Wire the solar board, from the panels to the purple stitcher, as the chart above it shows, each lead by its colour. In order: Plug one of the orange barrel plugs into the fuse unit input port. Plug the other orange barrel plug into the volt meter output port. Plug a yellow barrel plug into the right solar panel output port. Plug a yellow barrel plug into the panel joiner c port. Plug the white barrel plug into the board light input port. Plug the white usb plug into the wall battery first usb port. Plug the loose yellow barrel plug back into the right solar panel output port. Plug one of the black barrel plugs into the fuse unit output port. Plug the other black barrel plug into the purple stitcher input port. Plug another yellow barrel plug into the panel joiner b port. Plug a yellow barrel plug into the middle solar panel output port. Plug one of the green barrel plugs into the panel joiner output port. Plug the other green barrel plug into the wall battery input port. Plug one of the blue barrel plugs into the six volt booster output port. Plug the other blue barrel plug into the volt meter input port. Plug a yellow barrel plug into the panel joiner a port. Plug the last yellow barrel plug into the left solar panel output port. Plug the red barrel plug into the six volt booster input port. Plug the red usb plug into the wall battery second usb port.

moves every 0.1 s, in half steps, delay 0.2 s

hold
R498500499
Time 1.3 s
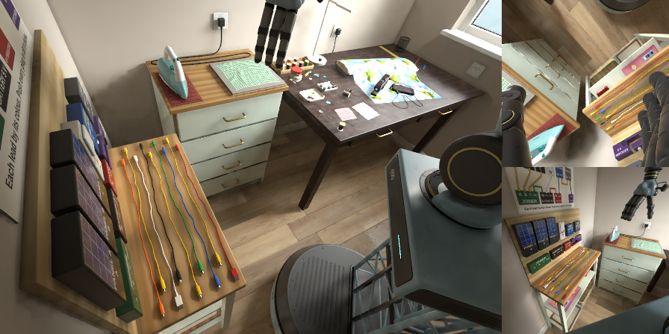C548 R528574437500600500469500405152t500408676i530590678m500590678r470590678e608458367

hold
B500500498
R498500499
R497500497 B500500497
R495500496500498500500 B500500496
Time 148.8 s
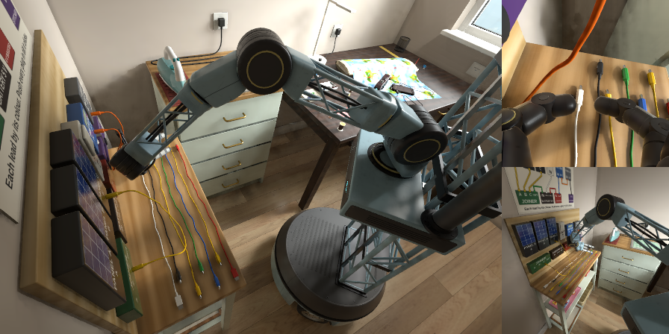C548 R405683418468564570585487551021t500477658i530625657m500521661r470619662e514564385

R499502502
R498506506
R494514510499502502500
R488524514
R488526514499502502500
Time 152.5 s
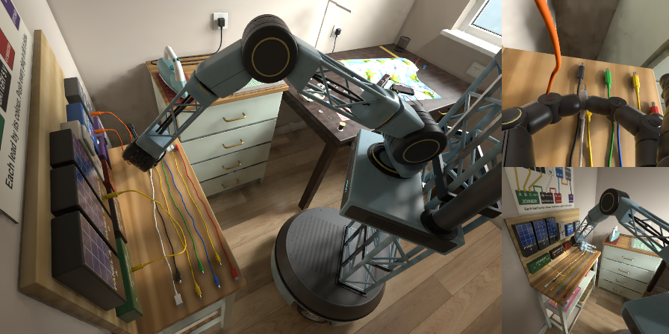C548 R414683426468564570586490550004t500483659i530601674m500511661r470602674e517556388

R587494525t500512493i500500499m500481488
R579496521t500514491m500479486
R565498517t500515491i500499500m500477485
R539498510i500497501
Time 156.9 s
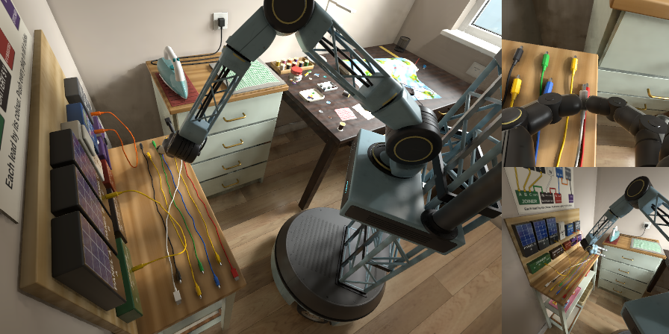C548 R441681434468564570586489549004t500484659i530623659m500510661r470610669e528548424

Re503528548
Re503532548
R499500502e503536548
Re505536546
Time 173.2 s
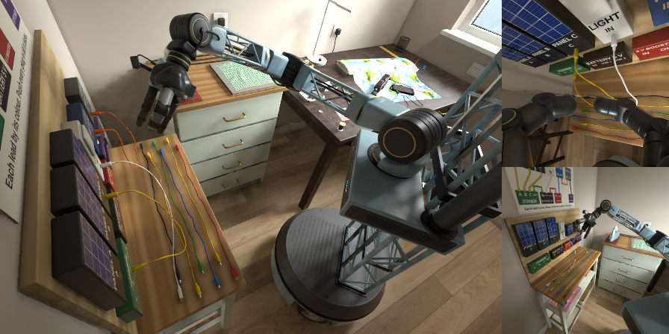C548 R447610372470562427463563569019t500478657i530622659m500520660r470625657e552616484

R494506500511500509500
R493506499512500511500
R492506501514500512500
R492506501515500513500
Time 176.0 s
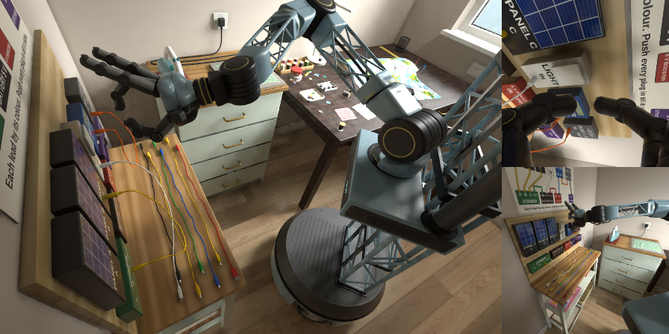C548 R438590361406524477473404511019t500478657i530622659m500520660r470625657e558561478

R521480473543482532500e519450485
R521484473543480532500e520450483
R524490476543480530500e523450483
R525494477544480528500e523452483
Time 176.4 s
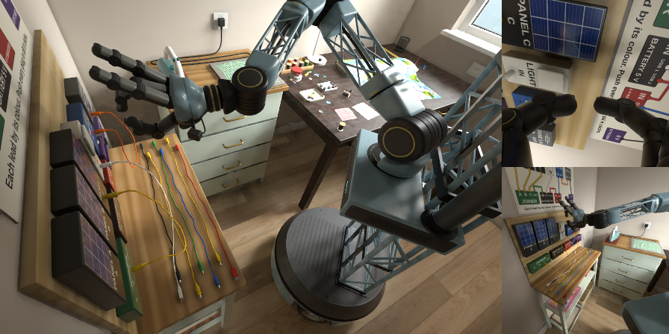C548 R443586355405510469498403476019t500478657i530622659m500520660r470625657e562549474

R527500478546480527500e524452481
R528506480544480525500e523454480
R530510481543482524500e524454478
R533514481543482524500e524454476
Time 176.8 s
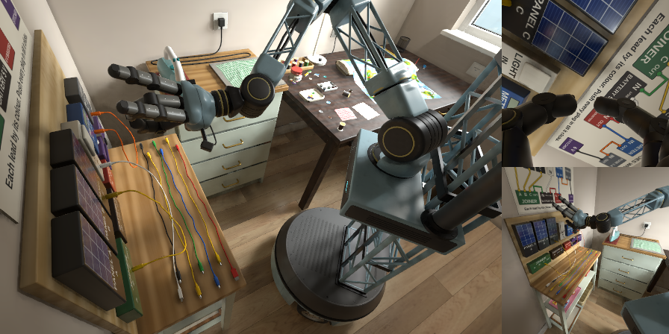C548 R448585350409504459520416449019t500478657i530622659m500520660r470625657e566541471

R534520482544480522500e525456477
R535524488544480520500e525458477
R535528491542482518500e525460477
R535532493542482518500e524462476
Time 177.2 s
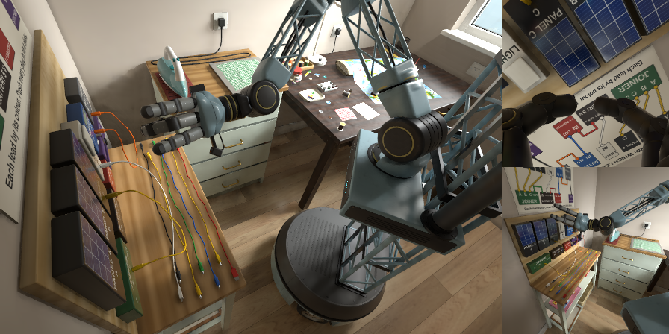C548 R456590346416504446544446428019t500478657i530622659m500520660r470625657e573528464

R535534496541482517500e524462476
R534534500539482516500e524464476
R534536500538482514500e522466474
R533538505536484513500e522468474
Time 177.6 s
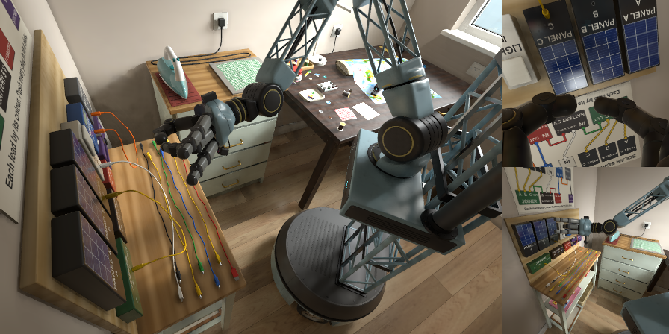C548 R463596345422510439557473423019t500478657i530622659m500520660r470625657e576522460

R532538509536484513500e522468474
R531536511535484512500e523470477
R529536512535486509500e521474479
R529534515530486508500e521474479
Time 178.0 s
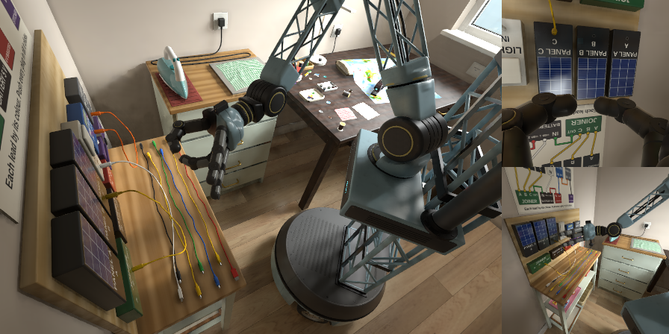C548 R471606347429521433569504428019t500478657i530622659m500520660r470625657e582514453

R528532516527488508500
R524532518527488508500
R522528517526488507500e516482482
R521526518523490504500e516482479
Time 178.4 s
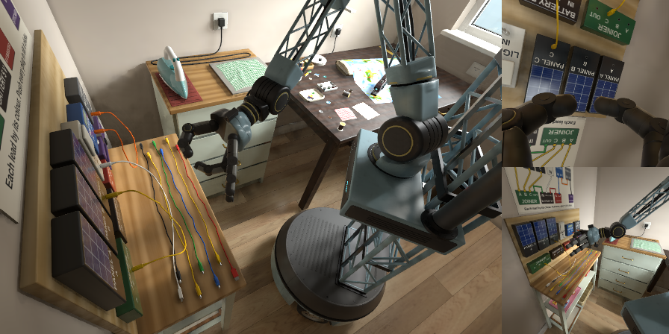C548 R477612350433530432574522436019t500478657i530622659m500520660r470625657e585510449

R521524516522490506500e514484481
R518522516520492504500
R515520516516494503500
R514516512514494502500
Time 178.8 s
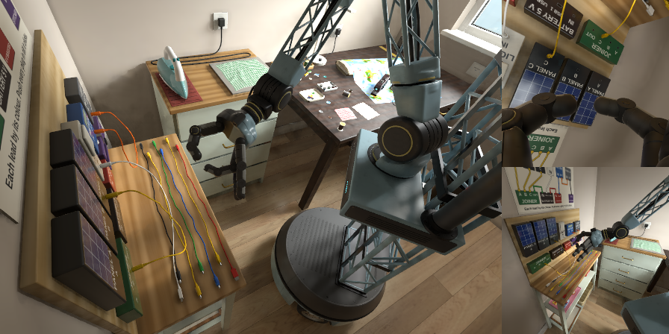C548 R481618354437539433577536448019t500478657i530622659m500520660r470625657e588506446

R511514512513494503500
R508510509511494502500e505490488
R506508508507496501500e505492488
R506506505504498501500e504496493
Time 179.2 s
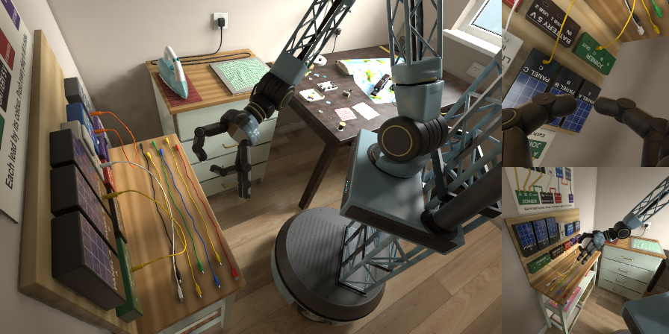C548 R484622356439544434578543455019t500478657i530622659m500520660r470625657e590504444

R505504504503500500500e503498497
R502500501503500500500
hold
hold
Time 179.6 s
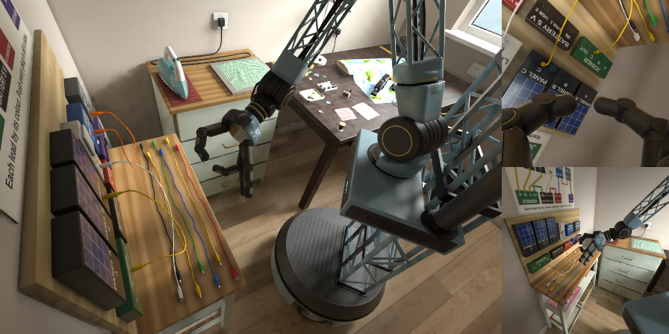C548 R485623358439546435579545458019t500478657i530622659m500520660r470625657e591503442

hold
R501508496500498497500i500503498m500499500
R502518489502496494500i500504496
R506532478504492490500i500502498
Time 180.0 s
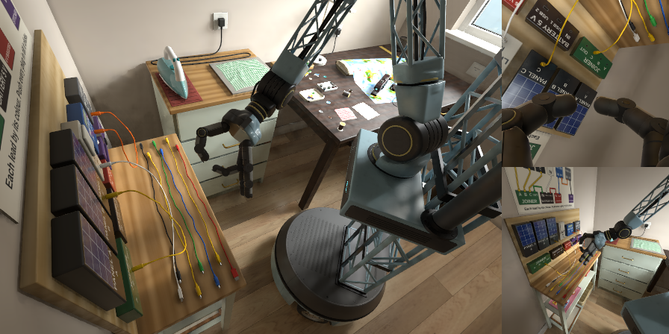C548 R485623357440547435580544459019t500478657i530623659m500520660r470625657e591503442

R509544468505488486500
R512556462506486481500
R513564455507484480500e436544519
R513564455507484480500e435524480
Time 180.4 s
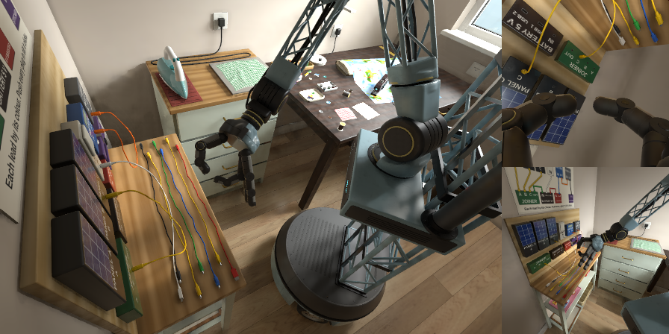C548 R487633351451554432587537467019t500478657i530625657m500520660r470625657e582510448

R513560458506484481500e439510455
R513554464506486481500e442506447
R514556462506486481500e439506442
R511558460506484481500e436508434
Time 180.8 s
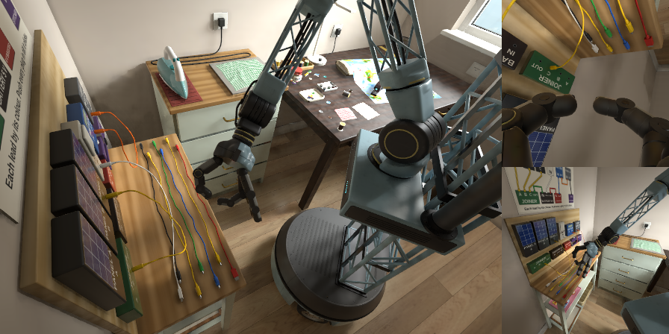C548 R490646342467563430594526478019t500478657i530625657m500520660r470625657e568515442

R513560458506482481500e434514429
R513562458504482480500e433520428
R511564457504484480500e433528428
R509568453503482479500e428538427
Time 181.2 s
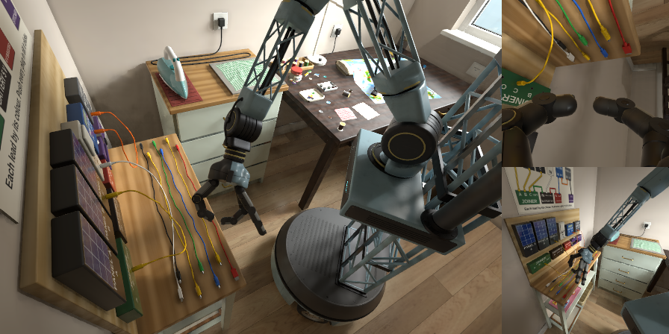C548 R493659333485568428599513491019t500478657i530625657m500520660r470625657e554519429

R508572448501480477500e424548426
R498568448501482480500e426554427
R484558449502486486500
R464542450501490490500
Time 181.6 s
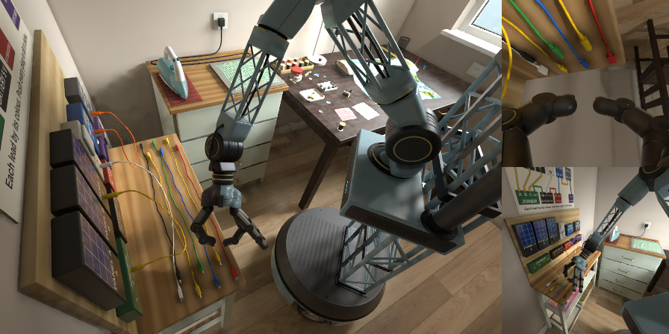C548 R494675322506569428600497505019t500478657i530625657m500520660r470625657e537530414

R444532454501494493500
R432522457
R426512457
R429508462
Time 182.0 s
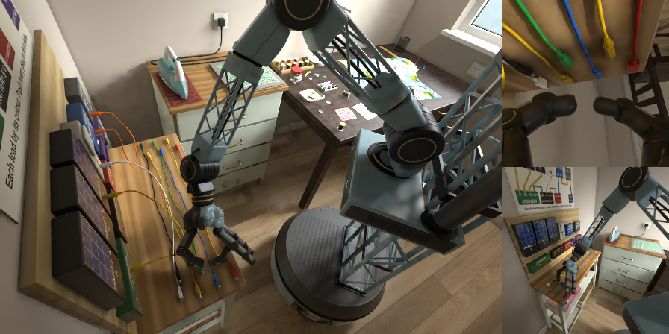C548 R486682313514569429599491511019t500478657i530625657m500520660r470625657e529538404

R440508469
R456504478
R472502484
R485502493t500501501
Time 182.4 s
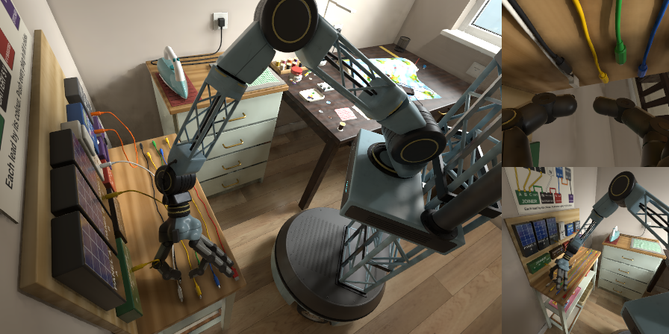C548 R471684305514569429599491511018t500478657i530625657m500520660r470625657e523546393

R494500498
hold
hold
hold
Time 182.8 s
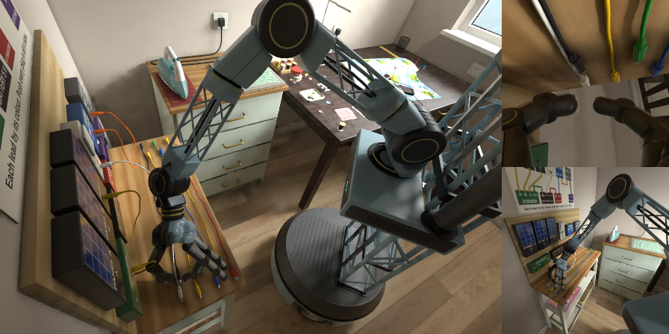C548 R469684304513569429599491510018t500478658i530625657m500520660r470625657e522547392

hold
hold
hold
hold
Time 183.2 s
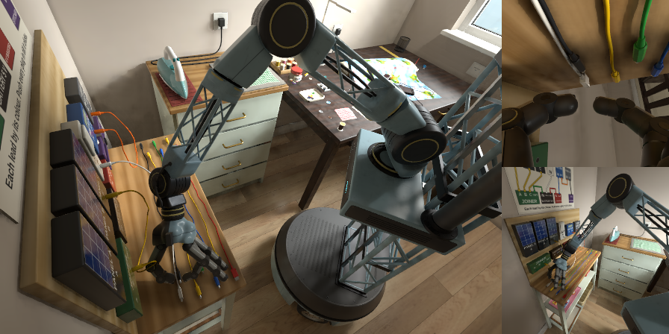C548 R469684304513569429599491510018t500479658i530625657m500520660r470625657e522547392

hold
R501504496
R501510490e493512502
R502520483
R503528479500502500500
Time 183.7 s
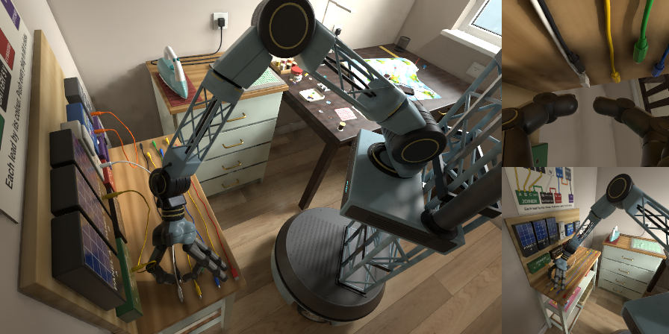C548 R469685302513569429599491510018t500479658i530625657m500520660r470625657e521548392

R504528477
R503524484500502500500
R501522493
R500518497
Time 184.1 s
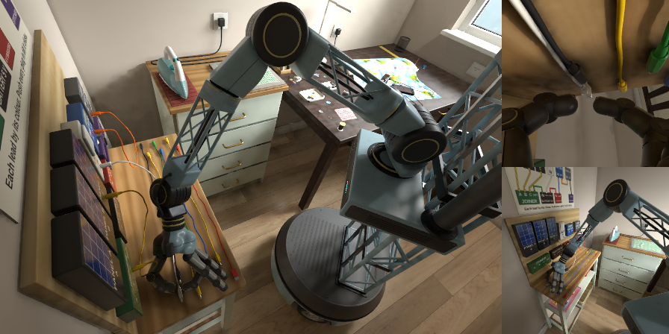C548 R469690298513569429599491509018t500479658i530625657m500520660r470625657e519552390

R500512500
R502508501
hold
hold
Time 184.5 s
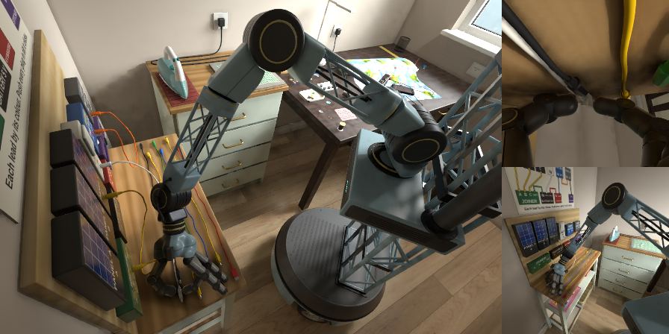C548 R469694298513569429599490509018t500479658i530626656m500520660r470625657e518555389

R502508501t500503500m500497500
Rt500505500m500495500
R502510501
Rt500504500m500495500
Rt500503500m500495500
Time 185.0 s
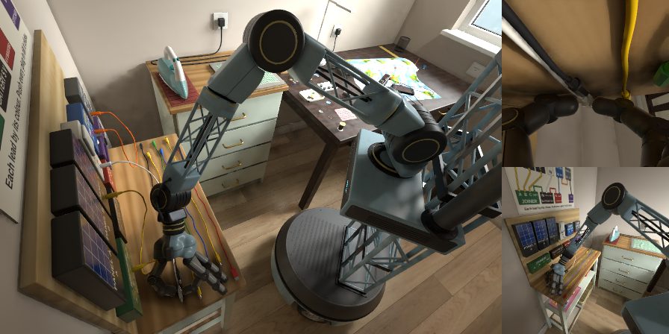C548 R469694298513569429599490509012t500481658i530627655m500516660r470625657e518555389

Rt500498500m500499500
Rt500504498i500495505m500492496r500497503
Rt500509495i500493506m500484490r500493506
R502504501t500513493m500479487r500493506
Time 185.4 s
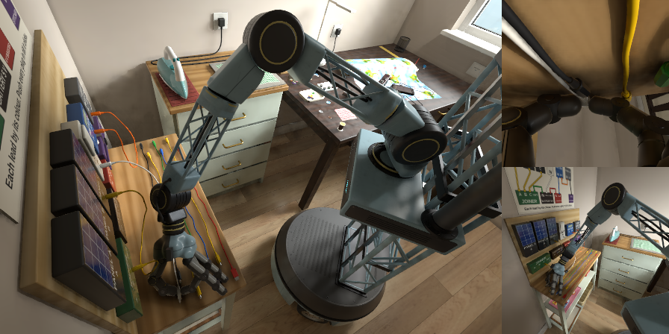C548 R469694298513569429599490509008t500483657i530627655m500514660r470625657e518555389

R502496501i500492507r500492506
R502488501t500512494r500492506
R502482501i500493506r500492506
R503478503i500492506r500492505
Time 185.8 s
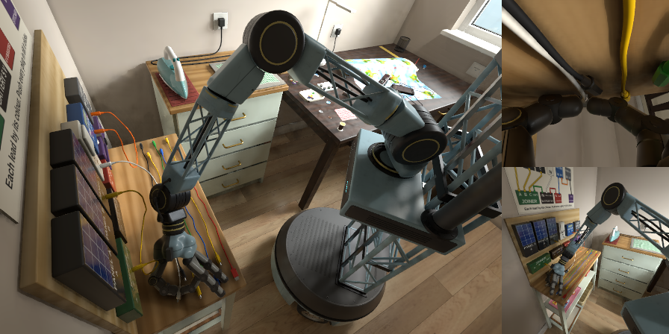C548 R470694298514569429599489509003t500485656i530625657m500511659r470617663e518554389

R507474504t500511495i500492506m500482490r500492505
R516470509t500507497i500492506m500487493r500492505
R524470513t500505498i500492505m500491495r500492505
R538476520i500492505m500490495e518472529
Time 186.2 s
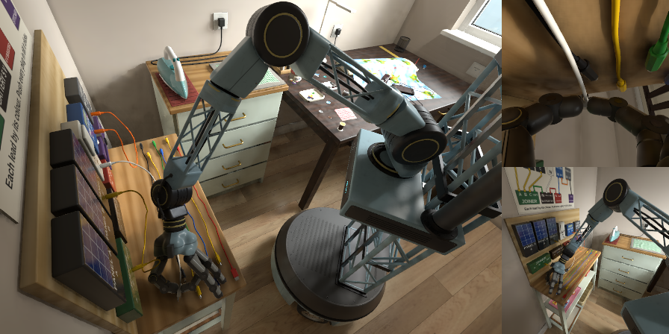C548 R470689298512569429599491509003t500485657i530615665m500511659r470607670e520550390

R553484528t500506497i500492505m500489494r500497501
R562490535t500507497i500492505m500487493
R569494536t500509495i500492504m500485491
R572496539t500510495m500483490r500497501
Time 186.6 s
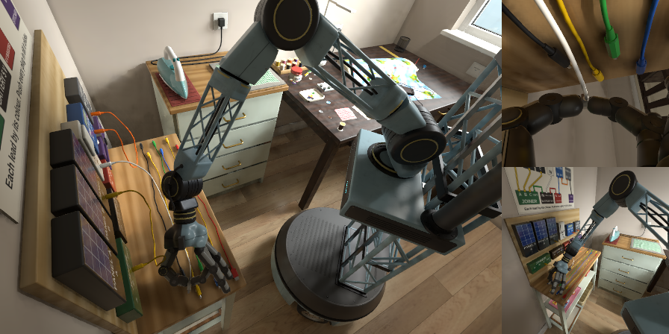C548 R480684303512569429599491508003t500485657i530605672m500512660r470599675e525542398

R572496539t500507497i500495502m500488494r500495502
R565496535i500495502m500487493r500495502
R553496528t500505498m500490495r500496502
R531498516t500507496i500498501m500488493r500498501
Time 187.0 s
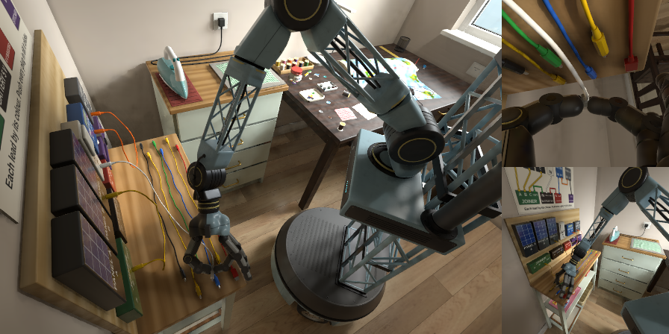C548 R495683312512569429599492508003t500485657i530597675m500512660r470596676e530537407

R510500506t500505497m500490494
hold
hold
Rm500490495r500501500
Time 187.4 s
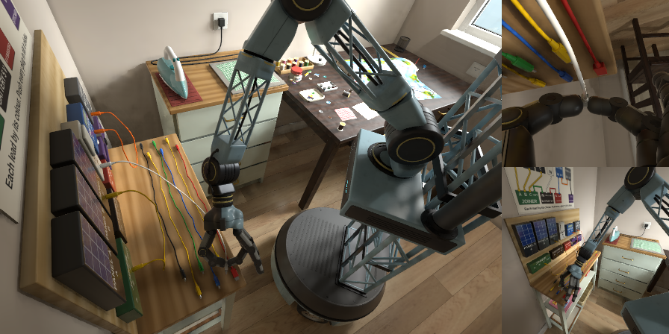C548 R501683315512569429599491509003t500485657i530594677m500512660r470594677e532535409

hold
hold
hold
hold
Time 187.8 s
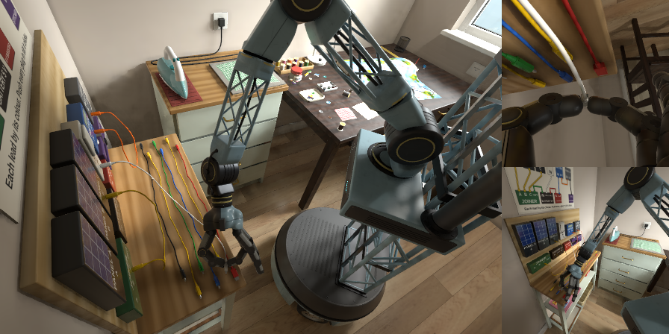C548 R501683315512569429599491509004t500485657i530594677m500512660r470595677e532535408

hold
hold
hold
hold
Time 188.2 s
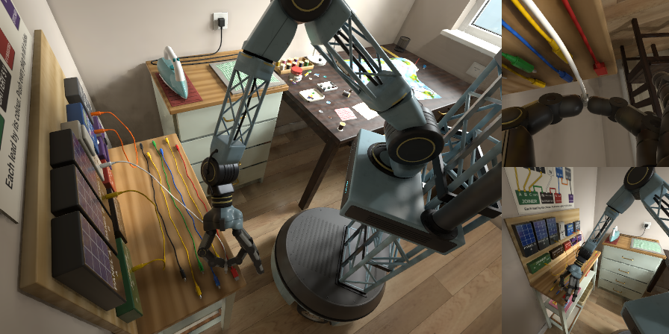C548 R501683315513569429599491509004t500485657i530594677m500512660r470595677e531535408

hold
hold
hold
R497498503500502497500
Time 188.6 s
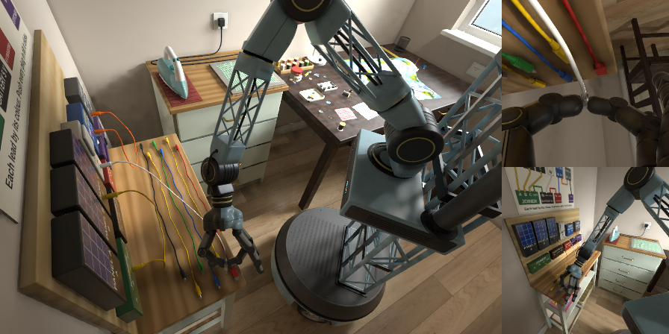C548 R501683315513569429599491509004t500485657i530594677m500512660r470595677e531535408

R496496505501506493500e502498504
R494492510501510487500
R490488515500514484500
R487486518503520479500t500507497m500488493
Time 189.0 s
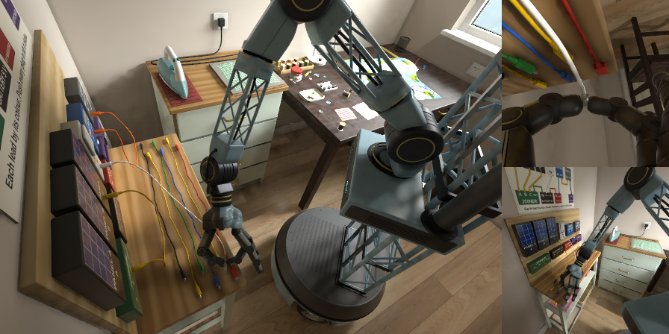C548 R500682315513569429599489507004t500485657i530594677m500512660r470595677e532535409

R486486519502522473500t500508496m500486492
R482486524502524473500t500509495m500484490
R480486525502526473500t500511494m500482489
R482488524502526473500t500512493m500480487
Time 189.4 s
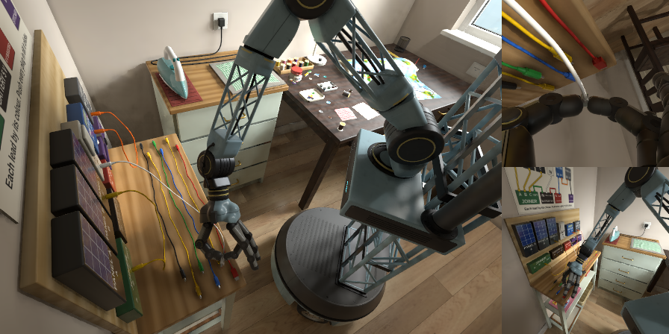C548 R497679319514568428595471491003t500485657i530594677m500512660r470595677e534532406

R482490524502526473500m500479487
R480490525500526473500
R482488527498526475500
R482490527498528475500
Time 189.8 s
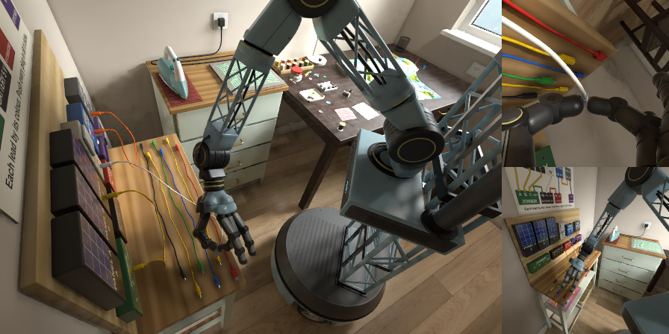C548 R493677325513566426583452472003t500485657i530594677m500511660r470595677e535531405

R480488525498528475500
R481488528497528476500
R479490530496530478500
R479488530491530479500
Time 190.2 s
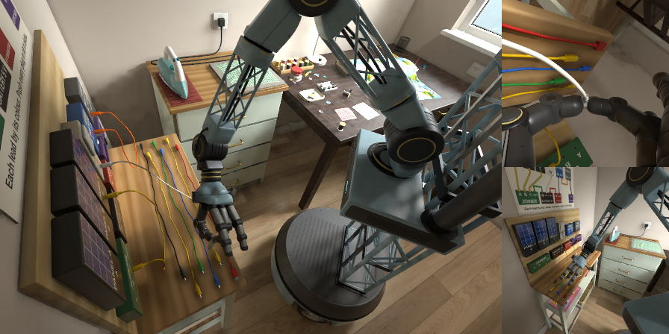C548 R490674330510563423567439458003t500485657i530594677m500511660r470595677e535530407

R479488530490530481500
R480488533487530481500e506508542
R480488533486530483500e505512549
R477488533482528484500e504516551
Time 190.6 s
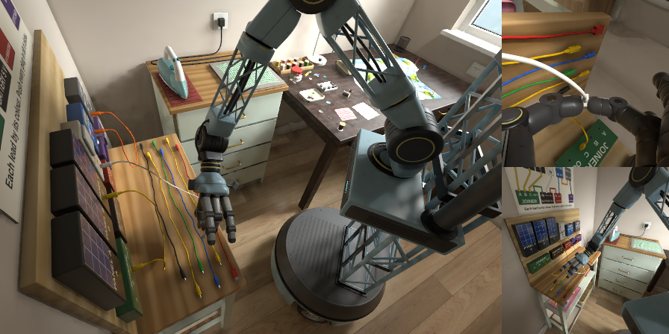C548 R484671337500557418543426448003t500485657i530594677m500511660r470595677e537531414

R478488531479528487500
R480488533475526489500
R478488534474524490500
R477490533471522491500
